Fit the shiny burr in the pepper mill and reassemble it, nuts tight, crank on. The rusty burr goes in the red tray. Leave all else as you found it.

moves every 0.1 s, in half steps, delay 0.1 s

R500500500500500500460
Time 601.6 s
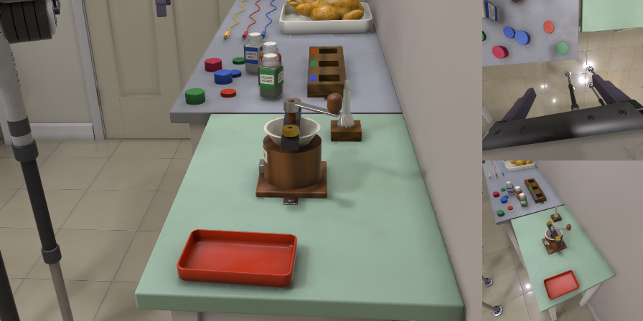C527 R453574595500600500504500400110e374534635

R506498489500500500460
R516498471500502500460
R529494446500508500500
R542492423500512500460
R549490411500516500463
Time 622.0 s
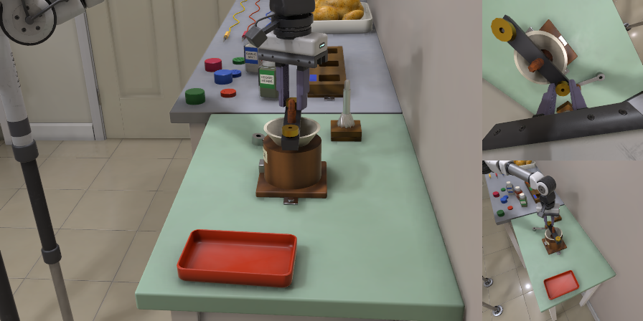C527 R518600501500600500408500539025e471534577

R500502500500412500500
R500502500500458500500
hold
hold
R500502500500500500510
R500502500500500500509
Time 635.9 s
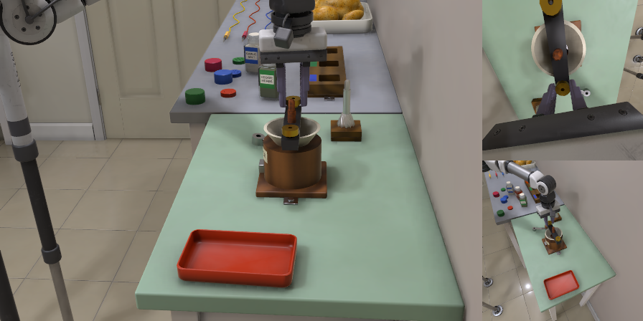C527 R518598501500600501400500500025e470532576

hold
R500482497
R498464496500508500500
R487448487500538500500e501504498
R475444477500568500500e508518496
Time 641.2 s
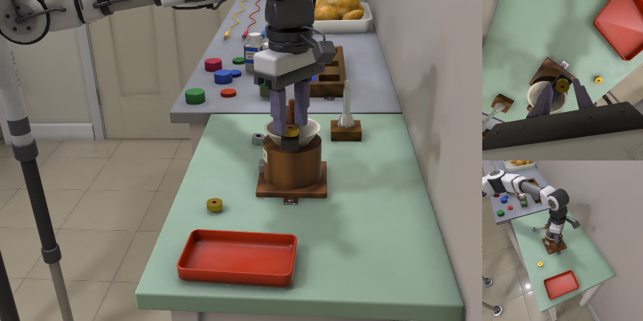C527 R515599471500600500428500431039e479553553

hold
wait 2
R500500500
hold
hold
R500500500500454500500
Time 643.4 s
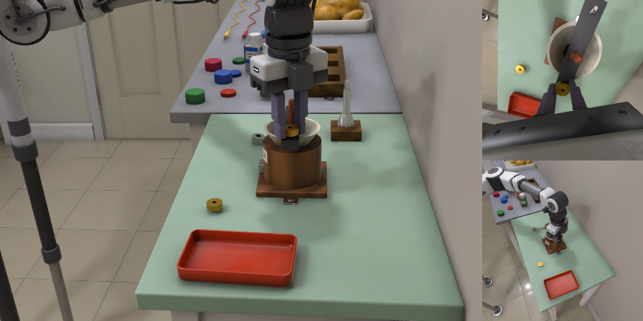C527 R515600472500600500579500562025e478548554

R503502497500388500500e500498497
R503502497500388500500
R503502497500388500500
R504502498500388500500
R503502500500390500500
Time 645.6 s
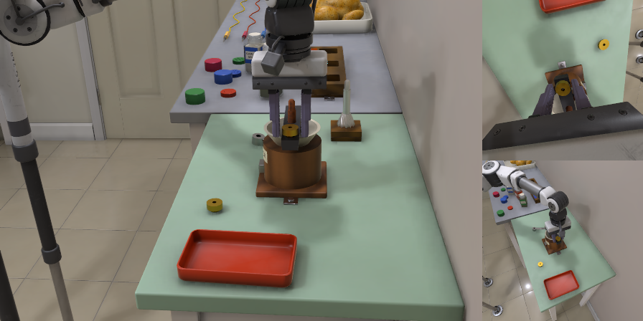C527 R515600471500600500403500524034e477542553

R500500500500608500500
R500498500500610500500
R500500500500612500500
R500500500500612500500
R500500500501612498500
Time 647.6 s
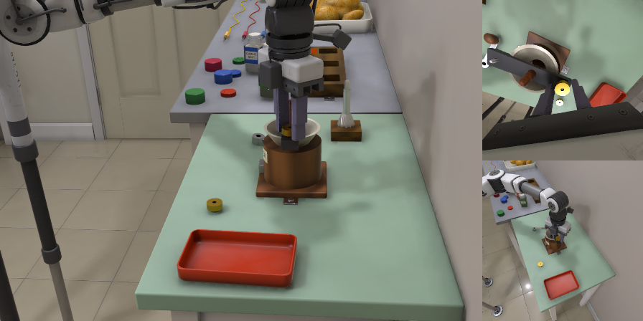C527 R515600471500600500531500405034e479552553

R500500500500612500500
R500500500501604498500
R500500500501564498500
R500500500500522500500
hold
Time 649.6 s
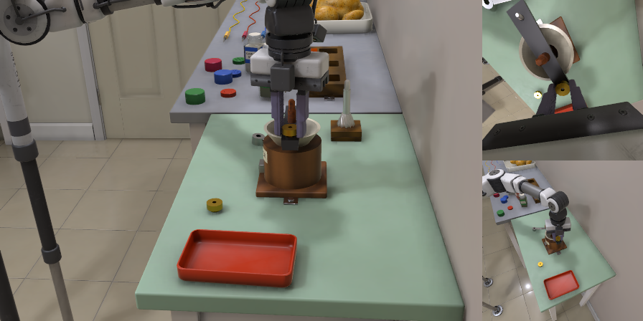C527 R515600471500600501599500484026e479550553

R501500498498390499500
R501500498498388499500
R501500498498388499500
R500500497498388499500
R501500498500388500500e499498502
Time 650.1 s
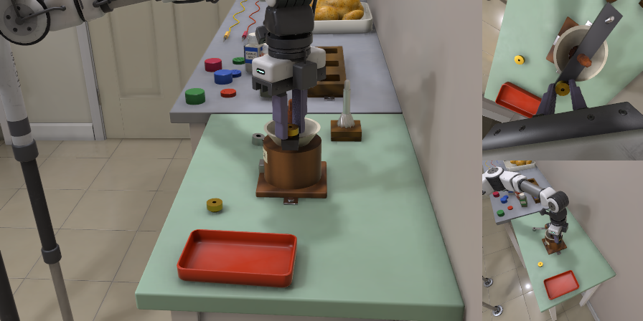C527 R515600471500600500564500577026e478548553

R501500498500390500500
R501500498500390500500
R501500498500388500500
R501500498500388500500
R501500498500388500500
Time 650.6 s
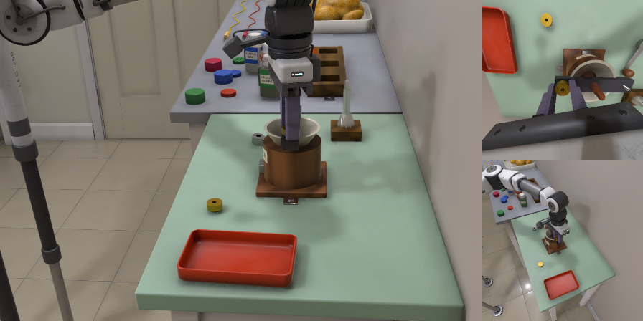C527 R515600471500600500466500594026e478546553

R501500498500388500500
R500500500500388500500
R500500500500390500500
R500500500500396500500
R500500500500434500500
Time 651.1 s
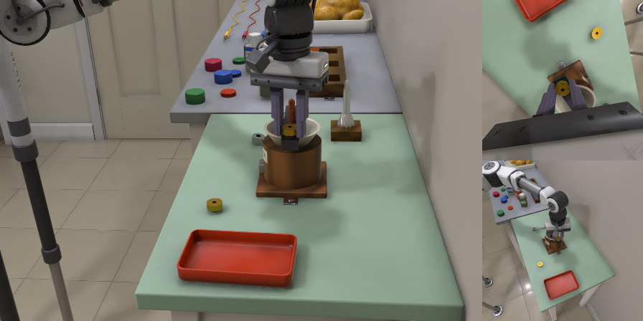C527 R515600471500600500402500520026e477542553

hold
hold
R500500500500500500500
R500500500500500500510
R500500500500500500508
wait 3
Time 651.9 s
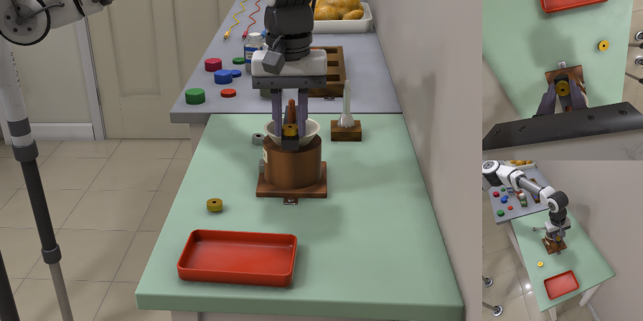C527 R515600471500600500400500510034e477541553

hold
R500500500500508500500
R500500500500546500500e503514503
R500500500500588500500
R500502500500608500500
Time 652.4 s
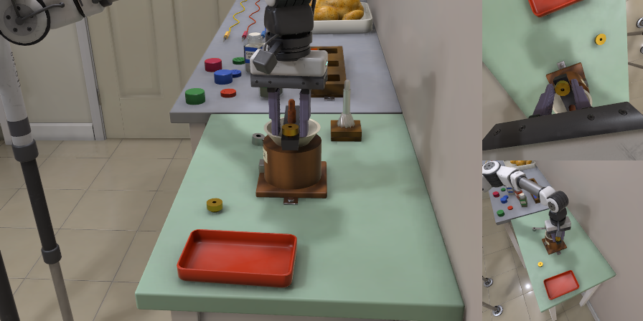C527 R515600471500600500409500542034e477543553

R500500500500610500500
R500500500500610500500
R500500500501612498500
R500500500501612498500
R500500500500612500500
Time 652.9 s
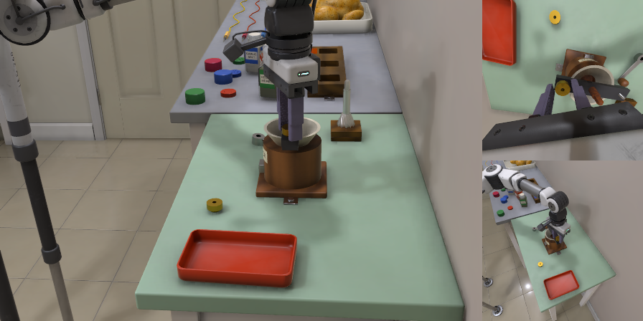C527 R515600471500600501491500600034e478546553

R501500498500612500500
R500500500500610500500
R500500500500610500500
R500500500500612500500
R500500500500612500500
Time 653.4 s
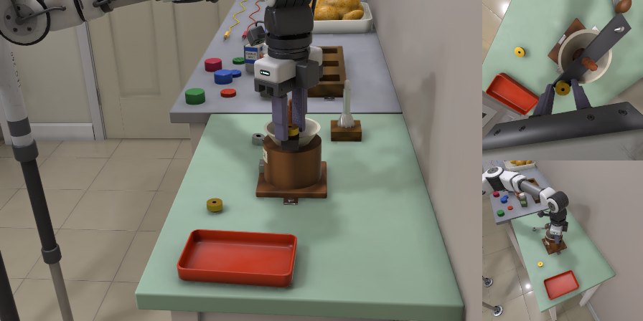C527 R515600471500600500581500558034e479549553

R500500500500612500500
R500500500500610500500
R500500500500610500500
R500500500500612500500
R500500500500612500500
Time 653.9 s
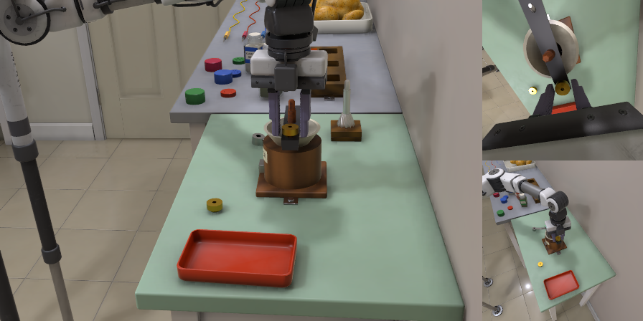C527 R515600471500600500591500459034e479551553

R500500500500612500500
R500500500501612498500
R500500500501610498500
R500500500500610500500
R500500500500612500500e503514497
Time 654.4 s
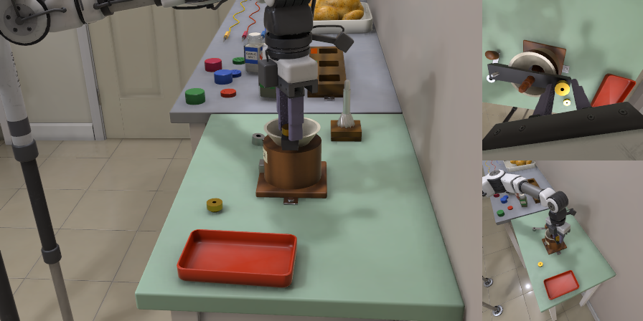C527 R515600471500600500511500401034e479552553

R500500500500604500500
R500500500500564500500
R500500500500524500500
hold
R500500500500500500466
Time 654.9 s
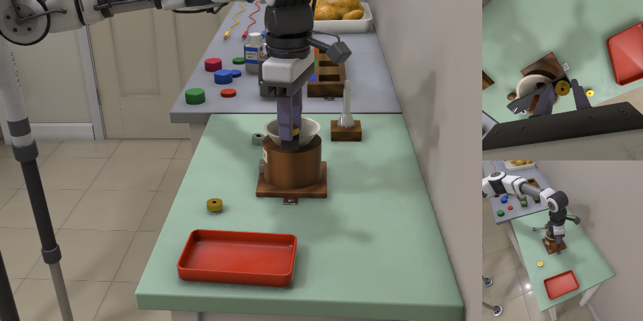C527 R515600471500600500461500408034e479554553

hold
hold
hold
R500500500500492500500
R500500500500452500500
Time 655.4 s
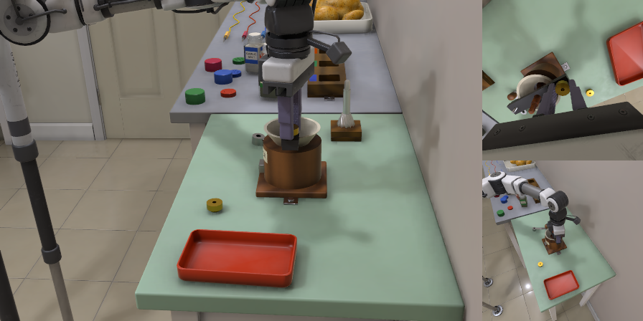C527 R515600471500600500463500407025e479554553

R500500500500412500500
R500500500500394500500
R500500500500390500500
R498500499500388500500
R498500499500388500500
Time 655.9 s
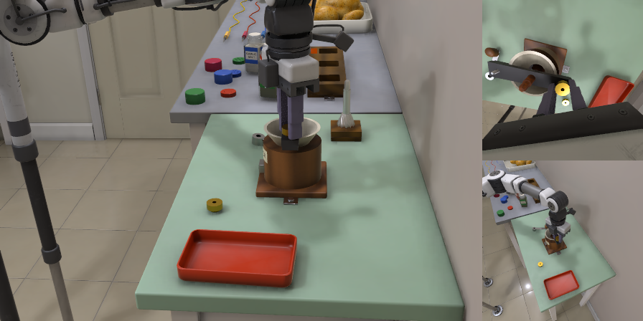C527 R515600471500600500554500416025e479552553

R500500497499388502500
R500500497499388502500
R500500497499390502500
R500500497499390502500e500500500
R501500498499388502500
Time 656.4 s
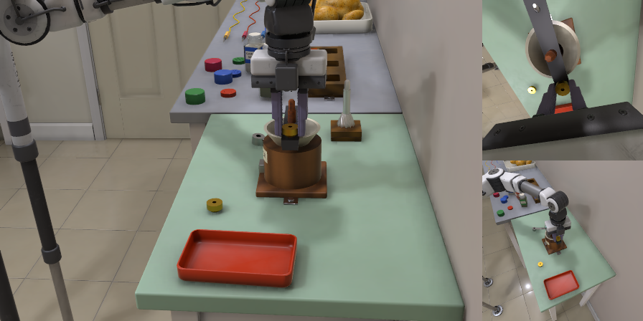C527 R515600471500600501600500504025e479550553

R501500498497388500500
R500500497498388499500
R500500497498388499500
R500500497498388499500
R501500498498390499500
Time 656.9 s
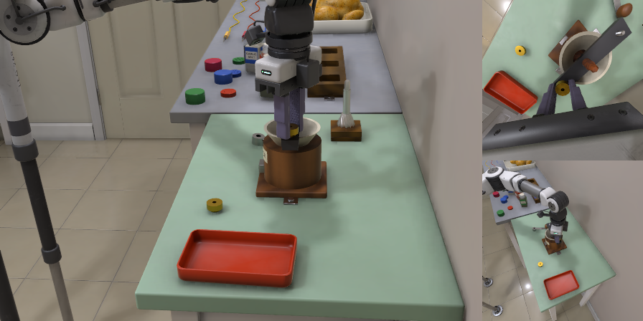C527 R515600471500600501547500589025e478548553

R501500498498390499500
R501500498498388499500
R501500498498388499500e499496502
R501500498498388499500
R501500498498388499500
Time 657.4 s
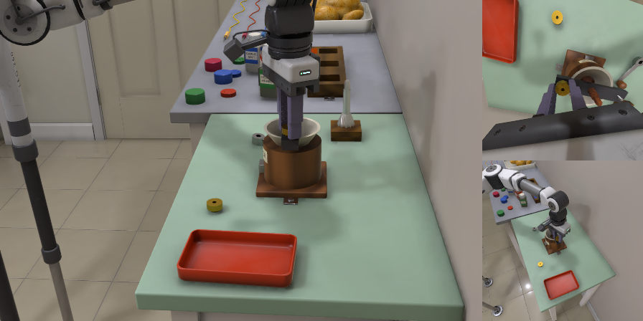C527 R515600471499600500447499585025e478545553

R501502498500390500500
R500502500500390500500
R500502500501396498500
R500502500501434498500
hold
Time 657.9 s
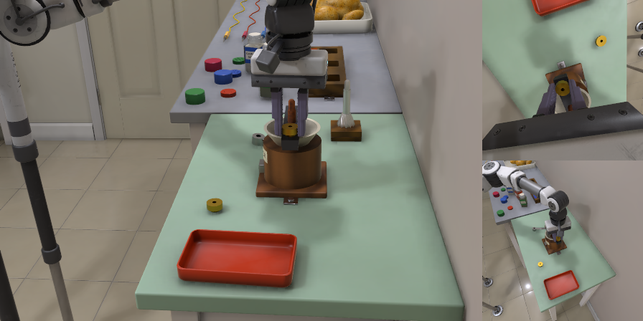C527 R515599471500600500401500511025e477542553

R500502500500496500500
hold
R500502500501500498510
R500502500501502498509
hold
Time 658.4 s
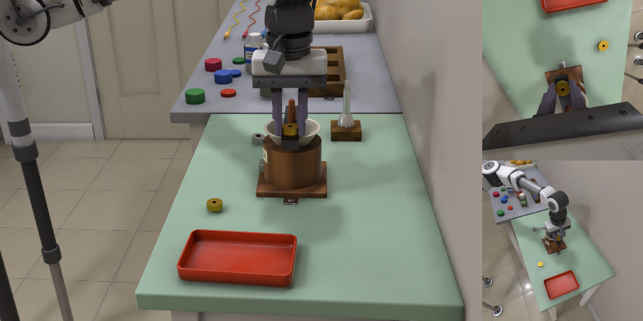C527 R515600471500600500400500510032e477542553

hold
R500498500500508500500
R500498500500546500500
R500500500500586500500
R500500500500606500500
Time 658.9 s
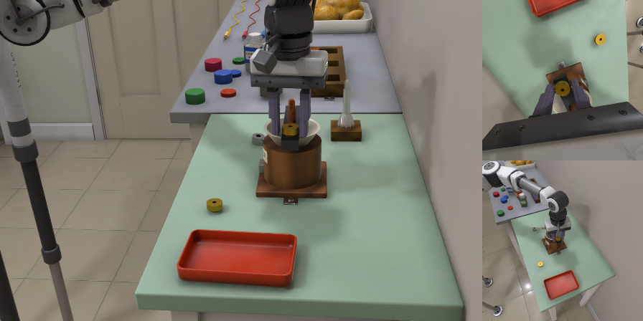C527 R515600471500600500409500542034e477543553

R500500500500612500500
R500500500500612500500
R500500500500612500500
R500500500500612500500
R500500500500610500500
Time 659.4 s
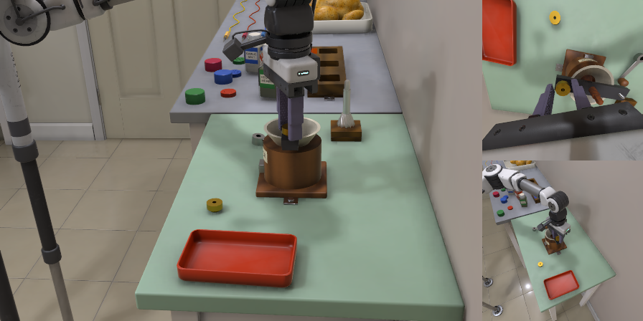C527 R515600471500600500491500600034e478546553

R500500500500610500500
R500500500500612500500
R500500500500612500500
R500500500500612500500
R501500498500610500500
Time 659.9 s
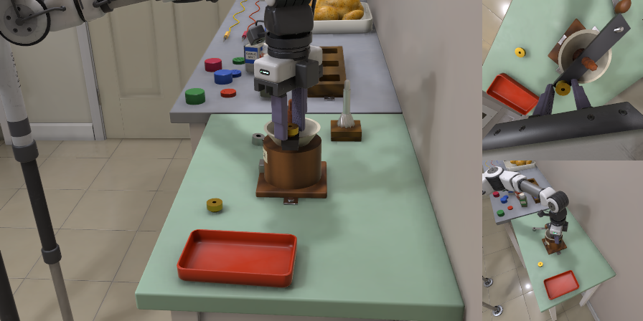C527 R515600471500600500581500558034e478548553

R501500498500610500500
R500500500500612500500
R499500502500612500500
R500500500500612500500
R500500500500612500500
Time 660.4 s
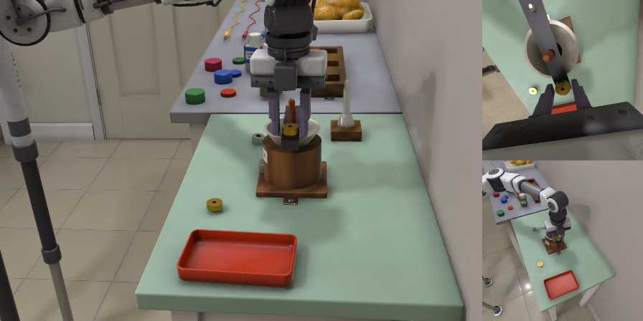C527 R515600471500600500591500459034e479550553

R500500500500610500500
R502500501500610500500
R500500500500612500500
R500500500500612500500
R500500500501612498500
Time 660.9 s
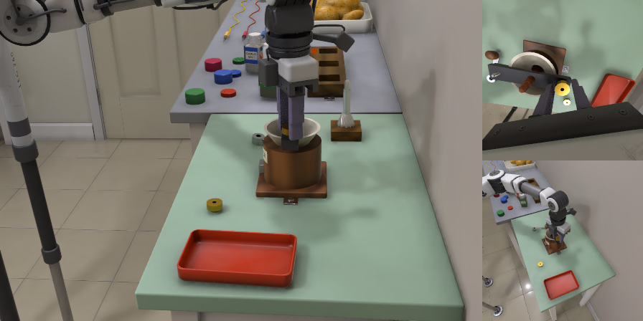C527 R515600471500600500511500401034e479552553

R500500500501604498500e501512498
R500500500500564500500
R500500500500522500500
R500500500500504500500
R500500500500500500466
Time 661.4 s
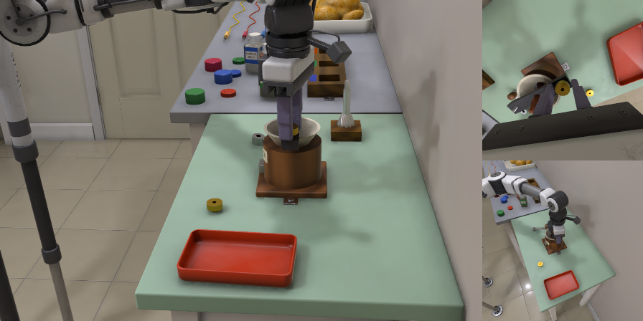C527 R515599471500600500461500408034e479554553

hold
hold
hold
hold
hold
R500500500500492500500
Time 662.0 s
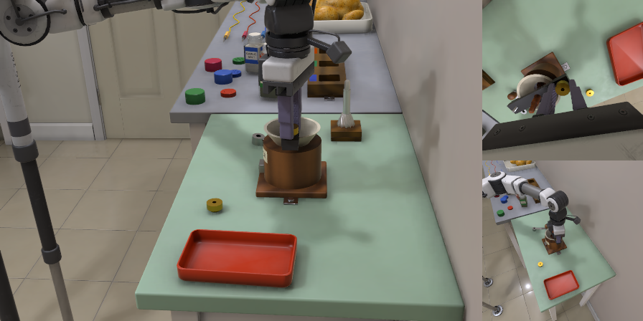C527 R515600471500600500462500408026e479554553

R500500500500454500500
R498500499500412500500
R498500499500392500500
R498500499500390500500
R498500499499390502500
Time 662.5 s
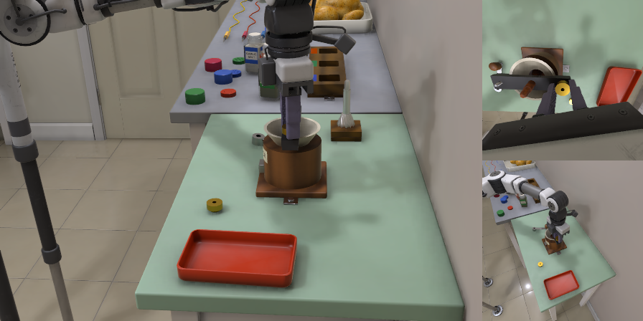C527 R515600471500600500535500406026e479552553

R500500497499390502500
R500500497500388500500
R500500497500388500500
R500500497497388500500
R500500497498388499500e499498504
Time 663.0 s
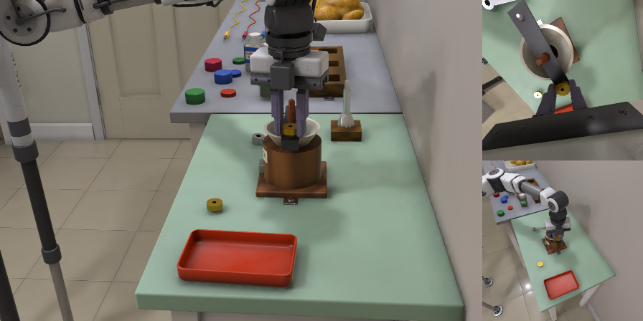C527 R515599471500600500599500483026e479550553

R500500497500390500500
R500500497497390500500
R500500497498388499500
R500500497498388499500
R500500497498388499500
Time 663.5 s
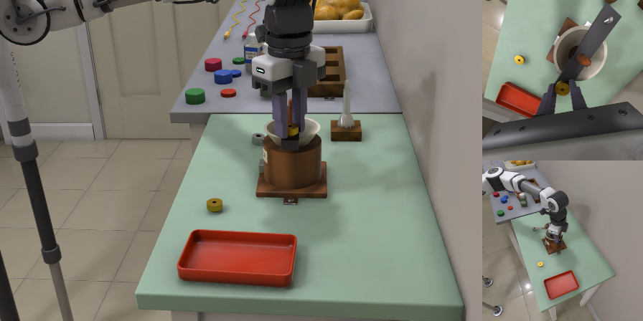C527 R515599471500600500564500577026e478548553

R500500497498388499500
R500498497498390499500
R500498497498390499500e500496500
R501500498500388500500
R501500498500388500500
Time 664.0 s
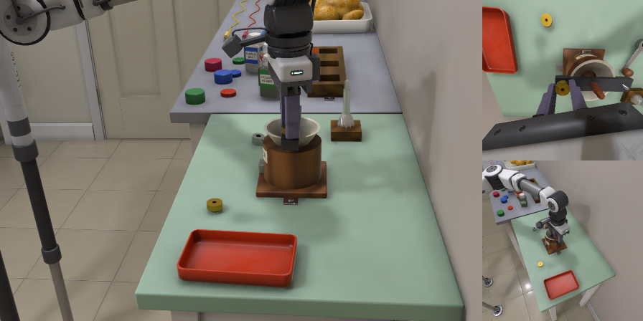C527 R515599471500600500466500594026e478546553

R501500498500390500500
R500498500498390499500
R500498500498388499500
R500498500500396500500
R500496500500434500500
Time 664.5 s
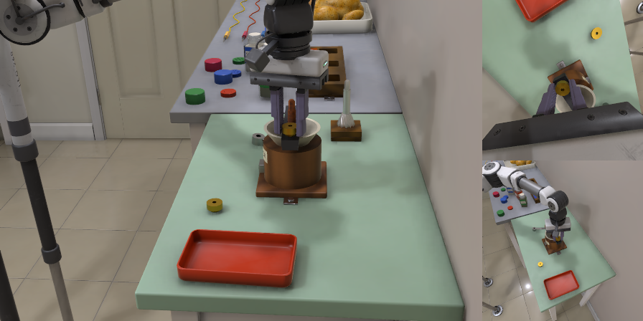C527 R515599471500600500402500520026e477542553

R500494500500476500500
R500494500
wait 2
R500500500
R500498500
R500486500
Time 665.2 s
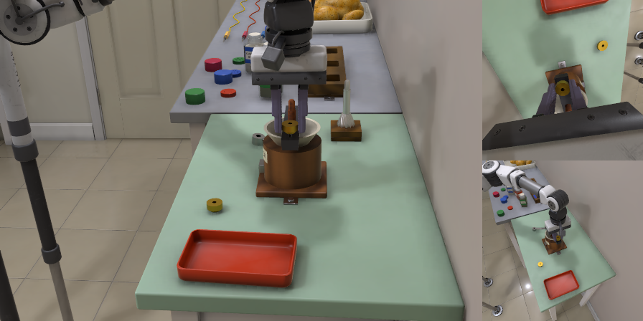C527 R515598471500600500400500510026e477541553

R497474495500504500500
R486476476500524500500
R474492456500546500500
R466528444500560500500
R467560442500566500500
